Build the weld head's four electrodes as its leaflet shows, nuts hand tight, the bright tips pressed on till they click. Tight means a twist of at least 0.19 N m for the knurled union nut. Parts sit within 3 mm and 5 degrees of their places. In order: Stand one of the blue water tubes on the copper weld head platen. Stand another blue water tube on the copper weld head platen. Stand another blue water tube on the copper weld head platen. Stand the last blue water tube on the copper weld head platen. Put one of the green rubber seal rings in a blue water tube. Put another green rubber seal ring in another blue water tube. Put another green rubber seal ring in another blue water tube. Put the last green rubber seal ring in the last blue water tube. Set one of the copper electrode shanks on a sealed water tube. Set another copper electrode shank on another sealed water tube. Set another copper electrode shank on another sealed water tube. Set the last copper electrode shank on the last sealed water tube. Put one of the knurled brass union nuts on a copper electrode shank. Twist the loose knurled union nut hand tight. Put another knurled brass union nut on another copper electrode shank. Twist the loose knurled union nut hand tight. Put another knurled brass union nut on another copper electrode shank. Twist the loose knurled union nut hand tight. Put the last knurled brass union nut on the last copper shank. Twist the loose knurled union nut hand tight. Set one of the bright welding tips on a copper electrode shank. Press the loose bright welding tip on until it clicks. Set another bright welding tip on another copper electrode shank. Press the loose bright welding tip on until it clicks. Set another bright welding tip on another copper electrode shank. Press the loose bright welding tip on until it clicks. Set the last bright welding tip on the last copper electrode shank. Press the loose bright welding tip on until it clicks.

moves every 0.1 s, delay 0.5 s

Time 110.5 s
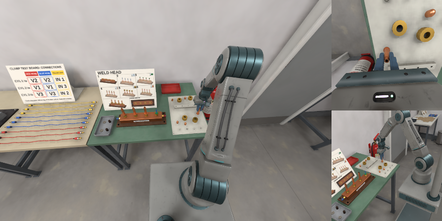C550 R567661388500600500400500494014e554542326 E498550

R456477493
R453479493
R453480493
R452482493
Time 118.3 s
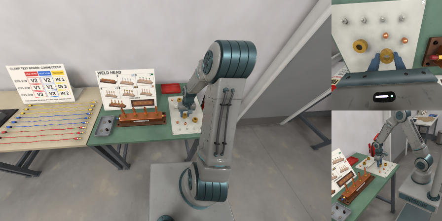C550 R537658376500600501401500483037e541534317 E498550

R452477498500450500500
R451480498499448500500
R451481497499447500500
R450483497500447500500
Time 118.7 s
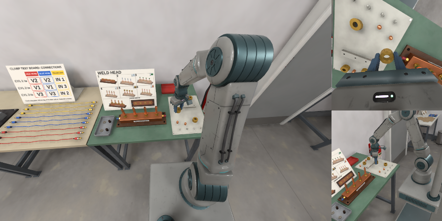C550 R521643375500600501428500431037e539530308 E498550

R449485497500447501500
R449487497500446501500
R449489498500445500500
R449490497500445500500
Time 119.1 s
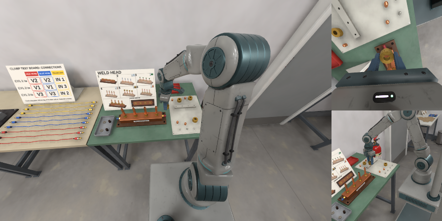C550 R503635374500600500487500401037e537529308 E498550

R448491497500446500500
R449493497500446501500
R449495497500445501500
R449498498500446501500
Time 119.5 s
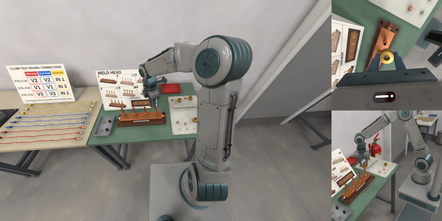C550 R481629373500600500562500421037e534532312 E498550

R450501498501447500500
R456505497501454500500
R465508497500463501500
R479509499500476501500
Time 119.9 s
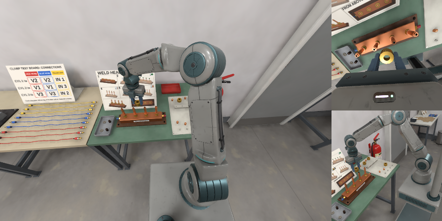C550 R459625372501600500600499491037e528539322 E498550

R490509500500488500500
R496505499500495500500
hold
hold
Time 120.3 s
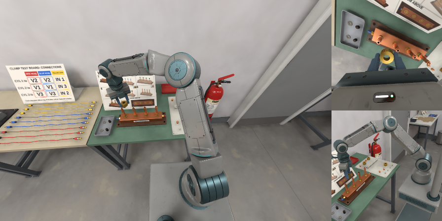C550 R439626371501600501581499559037e518549333 E498550

R501500500
hold
hold
R495508505
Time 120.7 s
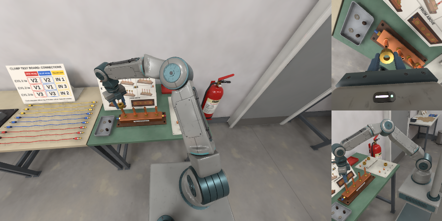C550 R434629371500600501569499573037e513554336 E498550

R491518509
R493525508
R497525503
R500521500
R501517499
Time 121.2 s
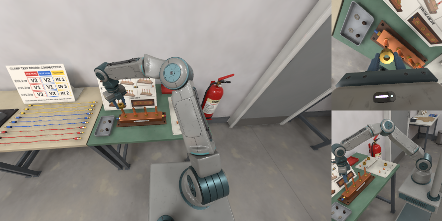C550 R434630371500600501569499572037e513555337 E498550

R501509500
R501505500
hold
R500505500500500500500
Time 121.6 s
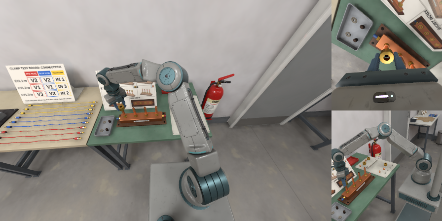C550 R432640373500600501569499572037e510560340 E498550

R500503500
R501516500
R501530500
R501528500
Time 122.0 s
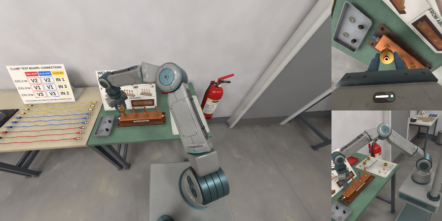C550 R432642373500600501569499572038e510561340 E498550

R500515500500504501500
R500505500500523501500
R500502501500544500500
R500502500500555500500
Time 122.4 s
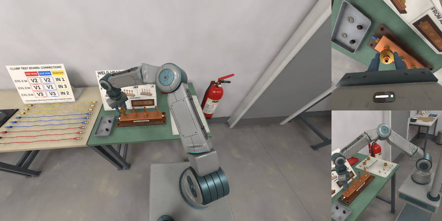C550 R432649373500600501569499572037e509564342 E498550

R500502500500557500500
R501502500500557500500
R501502501500558500500
R501502501500558500500
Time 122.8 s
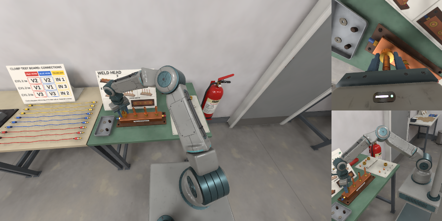C550 R432654373499600501578500562037e508564342 E498550

R501502501500557500500
R501502501500557500500
R501502501500557500500
R501502501500558500500
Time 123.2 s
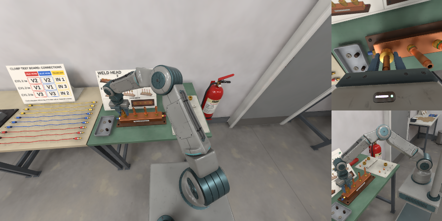C550 R432654373500600501597500475037e503559336 E498550

R501502501500558500500
R501502500500557500500
R501502500500557500500
R501502500500558500500
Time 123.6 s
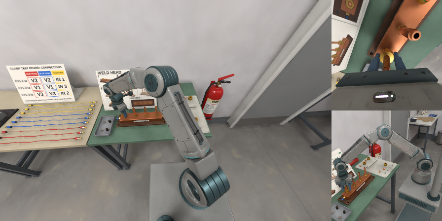C550 R432654373500600501547501411037e498557331 E498550

R501502501500558500500
R501502501500557500500
R501502501500557500500
R501502501500557500500
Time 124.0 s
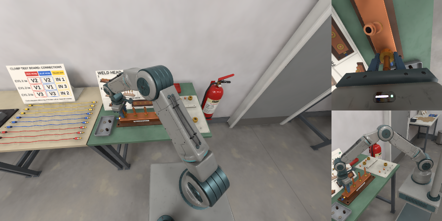C550 R432654373500600500465500406037e493555325 E498550

R501502501500557500500
R501502501500558500500
R501502501501558500500
R501502501501557500500
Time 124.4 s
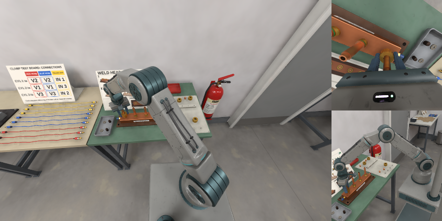C550 R432654373500600500411500454037e490555321 E498550

R501502501500554500500
R501502501500540500500
R501502501501520500510
R501502501500488500509
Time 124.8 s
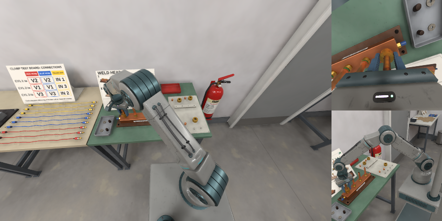C550 R432654373500600500410500545037e483555315 E498550

R501502500500459500500
R500499500500446500500
R500499499500443500500
R500500500500443500500
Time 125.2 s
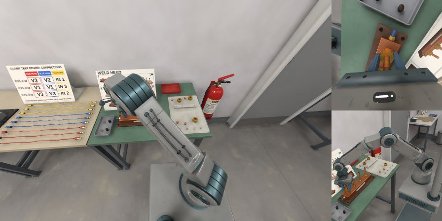C550 R432655373500600500456500590037e480556312 E498550

R500500500500443500500
R500499500500444499500
R500500500500444499500
R500500500500444500500
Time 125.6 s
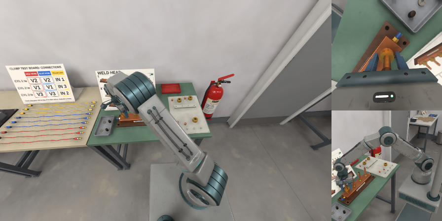C550 R432655373500600501414499552046e484555316 E498550

R501500500499443500500
R501500500500443500500
R500500500500444500500
R500500499500444499500
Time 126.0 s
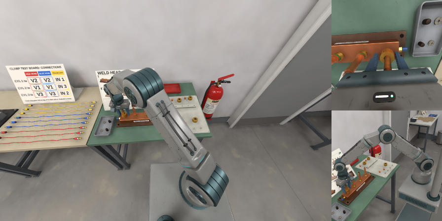C550 R432655373500600501402500481046e488554319 E498550

R500500500500443499500
R500500500500443500500
R500499500500444500500
R500499500500444500500
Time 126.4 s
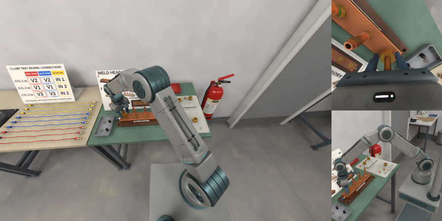C550 R432655373500600501449500414046e493555325 E498550

R500500500500444500500
R500500500500444500500
R500500499500443500500
R500500500500443500500
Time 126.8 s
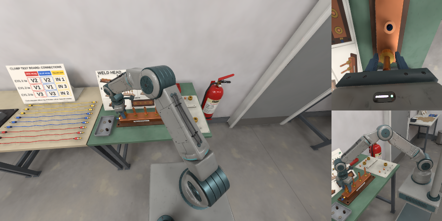C550 R432655373500600501540501408046e499557331 E498550

R501500500500444500500
R500500500500444499500
R500500500500446500500
R500500500500461500500
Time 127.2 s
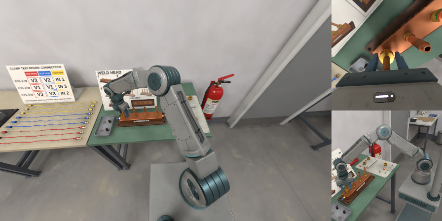C550 R432655373500600501591501458046e502559335 E498550

R501499500500481500460
R499500499500513500460
R500501500500542500460
R500501501500555500490e493492491
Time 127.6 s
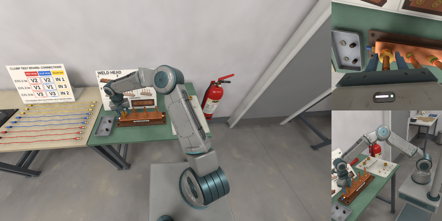C550 R432655373500600501588500548046e507564342 E498550

R500501501500557500490
R501501501500557500490
R501501501500557500500
R501501501500557500500
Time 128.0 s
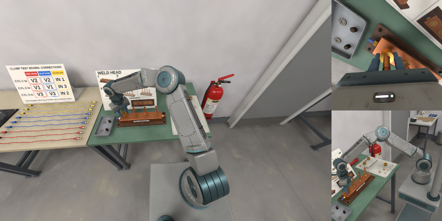C550 R432655373500600501578500562036e508564342 E498550

R501501501501557500500
R501501501501557500500
R501501501500556500500
R501501501500556500500
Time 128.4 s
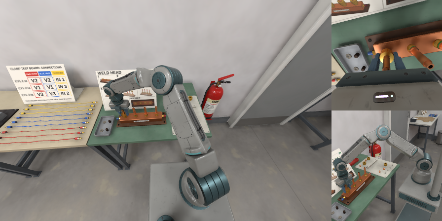C550 R432655373500600500597500475037e503560337 E498550

R501501500500557500500
R501501500500557500500
R501501500500557500500
R501501500500557500500
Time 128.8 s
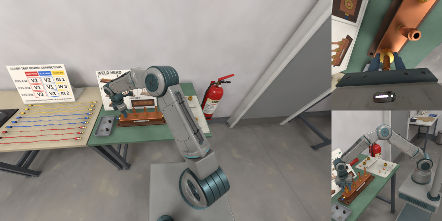C550 R432655373500600500555501416037e500558332 E498550

R501501500500556500500
R501501500500556500500
R501501500500557500500
R501501501500557500500
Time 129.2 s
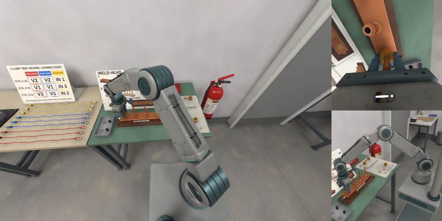C550 R432655373499600501474500403037e495556327 E498550

R501501501500556500500
R501501501500556500500
R501501501500557500500
R501501501501557500500
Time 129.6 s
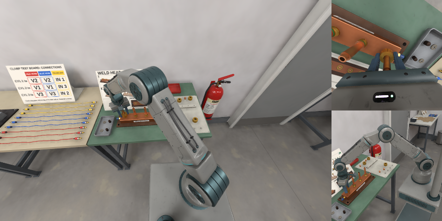C550 R432655373500600501411500454037e490555322 E498550

R501501501501553500500
R501501501501533500500
R501501501501512500500
hold
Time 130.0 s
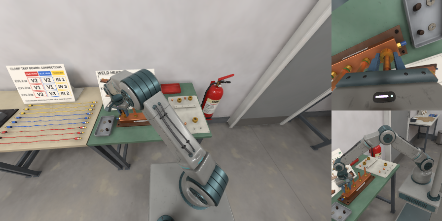C550 R432655373500600500411500545037e484555316 E498550

hold
R501501501500476500510
R501501501500453500509
R501501500500443500500
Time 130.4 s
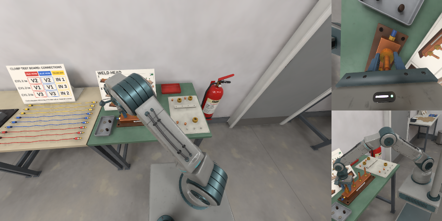C550 R432655373500600500451500587037e481556313 E498550

R500499499501443500500
R499499499500443500500
R500500500500443500500
R500500501500444500500
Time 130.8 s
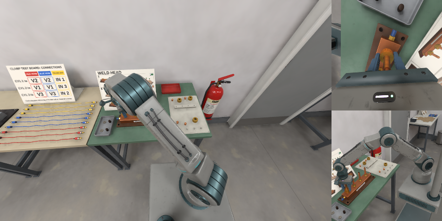C550 R432655374500600500435500576047e483555315 E498550

R500500500500444500500
R500500500500443499500
R500500500500443499500
R500500500500444500500
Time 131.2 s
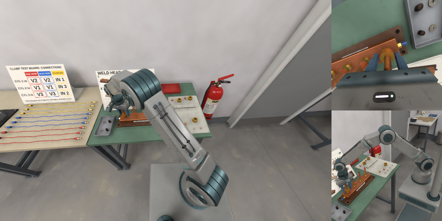C550 R432655373500600501400500501046e488555319 E498550

R500500500500444500500
R501500500500443500500
R500499499500443500500
R500500500500444500500
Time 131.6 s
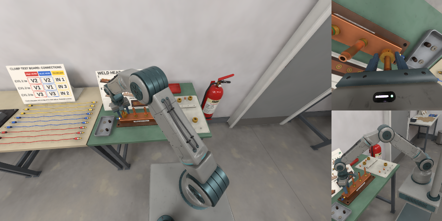C550 R432655373500600501425500434046e491555323 E498550

R500500500500444499500
R500500500500444499500
R500500500500443500500
R500500500500443500500
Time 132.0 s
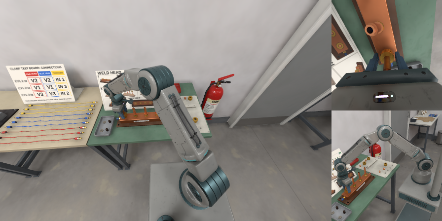C550 R432655373500600501499501400046e496556329 E498550

R500500500500444500500
R500500500500444500500
R500500500500443500500
R500500500500443500500
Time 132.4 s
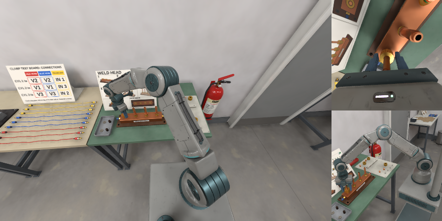C550 R432655373500600501573500432046e501559334 E498550

R500500499500447500500
R501500500500464500500
R500500500500487500460
R500500500500518500460
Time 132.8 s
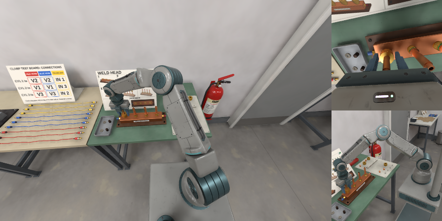C550 R432655373500600501600500509046e505562339 E498550

R501500500500543500464
R501500500500554500500
R501500500500557500500
R501500500500557500500
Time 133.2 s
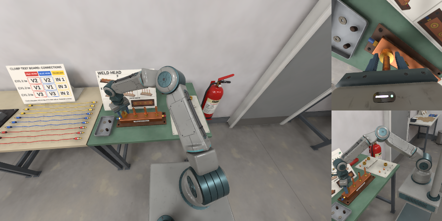C550 R432655373500600501569500572046e509566343 E498550

R501500500500557500500
R501500500500557500500
R501500500500557500500
R501500500500557500500
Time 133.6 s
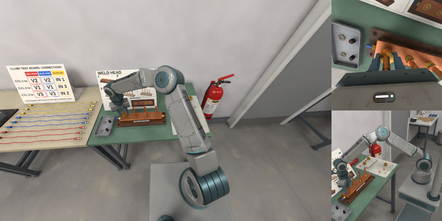C550 R432655373500600501595500532035e506563340 E498550

R501500500500557500500
R501500500500556500500
R501500500500556500500
R501500500501557500500
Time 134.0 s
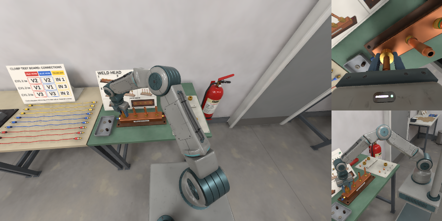C550 R432655373500600501581500442035e501559334 E498550

R501500501501557500500
R501500501501556500500
R501500501501556500500
R501500501501557500500
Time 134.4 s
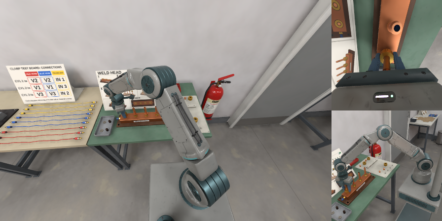C550 R432655373500600500511500401035e496556328 E498550

R501500501501557500500
R501500501501557500500
R501500501501557500500
R501500501501556500500
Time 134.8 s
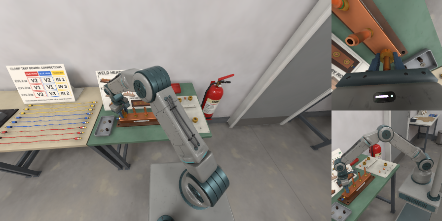C550 R432656373500600500434500425035e491555323 E498550

R501500501501556500500
R501500501501557500500
R502500501501557500500
R502500501501556500500
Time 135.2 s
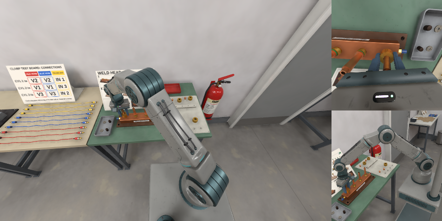C550 R432656373500600500401500489035e487555319 E498550

R502500501501553500500
R502500501501539500500
R502500501501519500511
R502500501501487500500
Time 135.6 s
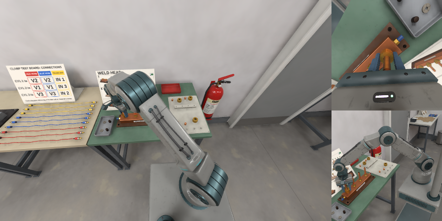C550 R432656373499600500426500567035e482555314 E498550

R501500501500459499500
R500500500500445499500
R500500499500443500500
R500499499500443500500
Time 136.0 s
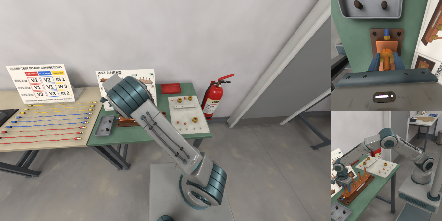C550 R432656373499600500492500600035e478557310 E498550

R500499500500443500500
R499500500500443500500
R500500499500444500500
R500500500500444500500
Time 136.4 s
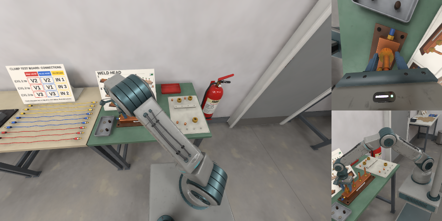C550 R432656373500600501447500585046e481556313 E498550

R500500500500444499500
R500500500500443499500
R500500500499443500500
R501500500499444500500
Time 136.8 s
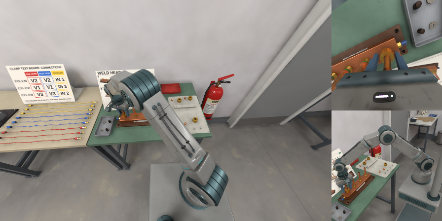C550 R432656373500600501400500506046e487555319 E498550

R501500500500444500500
R500500499500443500500
R500500500500443499500
R500500500500444500500
